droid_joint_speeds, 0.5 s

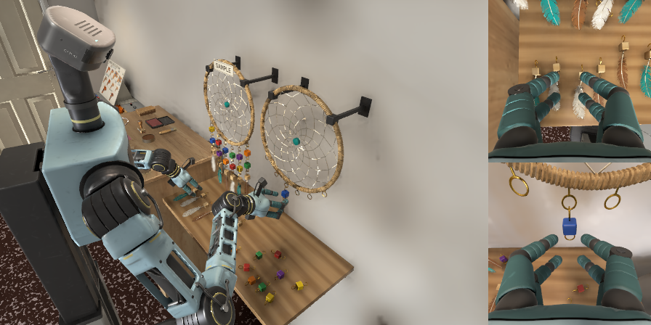R joints 23 35 -57 118 -17 -60 153, 534 -74 223, 90 17 -41, 19 -98 0, 32, tips 18 -24 131, 19 24 131, -19 20 130, -19 -20 130. L joints -38 38 -5 135 3 -65 133, 348 286 98, 53 10 -84, 15 -99 -2, 29, tips 19 23 131, 19 -23 131, -19 -22 131, -19 22 131. Torso joints 866. Base. Camera 100 -715 874, 37 76 -54, 90 -44 -1

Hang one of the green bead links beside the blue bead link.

[0.14, -0.11, 0.06, -0.03, 0.90, -0.72, -0.42, 0.69, 0.000, 0.000, 0.000, 0.000, 0.000, 0.000, 0.000, 0.002, 0.001, 0.000, -0.002, 0.001, 0.01, 0.00, 0.00, -0.01, 0.00, 0.00, 0.00, 0.74, 0.000, 0.000, 0.000, 0.000, 0.000, 0.000, 0.000, 0.000, 0.000, 0.000, 0.000, 0.000, 0.001, 0.000, 0.000, 0.000]
